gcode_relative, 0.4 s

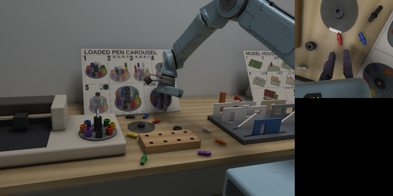R 608 234 62, -18 29 -94, 86 51 -1, 21. Camera -221 527 358, 92 -27 -29, -27 -96 4

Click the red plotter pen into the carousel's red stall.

G91 G1 X6.6 Y-7.9 Z-6.4 A19.5 B11.1 C2.1 S21.4
